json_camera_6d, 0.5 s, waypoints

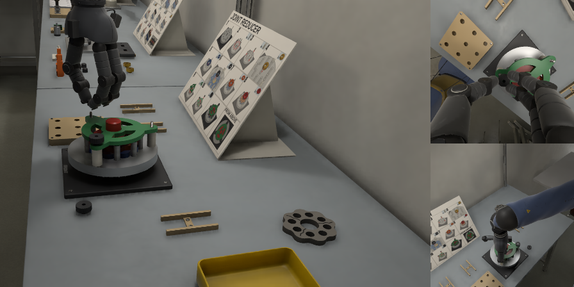R -248 -97 921, -8 91 40, 85 27 -44, 15, tips 0 -19 177, 15 20 178, -15 18 178. Base. Camera 450, 8 -91 -41
{"arm": {"position": [-0.248, -0.097, 0.921], "rotation": [0.515, -0.310, 0.799, 0.854, 0.270, -0.445], "gripper": 0.015, "thumb": [0.000, -0.019, 0.177], "index": [0.015, 0.020, 0.178], "middle": [-0.015, 0.018, 0.178]}, "base": [0.000, 0.000, 0.000]}

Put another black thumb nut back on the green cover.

{"arm": {"position": [-0.254, -0.092, 0.928], "rotation": [0.485, -0.319, 0.814, 0.870, 0.265, -0.415], "gripper": 0.001, "thumb": [0.000, -0.010, 0.173], "index": [0.015, 0.011, 0.175], "middle": [-0.015, 0.012, 0.176]}, "base": [0.000, 0.000, 0.000]}
